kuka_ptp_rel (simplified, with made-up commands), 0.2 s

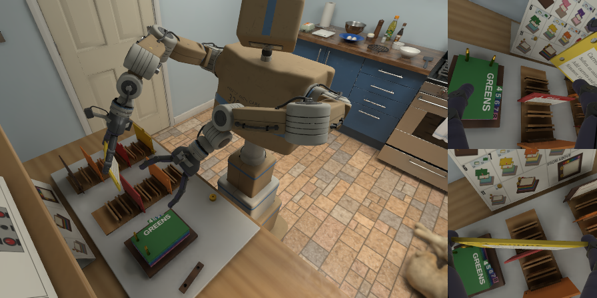R joints 118 -1 -111 54 -73 7 -100, 605 -140 271, 53 -7 -85, -37 -91 -16, 126, tips 0 -86 138, 0 82 141. L joints 113 12 -110 104 -49 -32 -78, 539 33 226, 74 -31 -59, 1 -88 48, 126, tips 0 72 146, 0 -71 146. Torso joints 550. Base. Camera 743 479 786, -55 -50 -67, -70 72 4

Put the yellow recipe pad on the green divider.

R: PTP_REL {A1 4.20, A2 0.52, A3 -1.99, A4 3.36, A5 -2.74, A6 6.72, A7 12.30}
L: PTP_REL {A1 -1.29, A2 1.57, A3 2.87, A4 4.38, A5 4.39, A6 -7.16, A7 5.28}
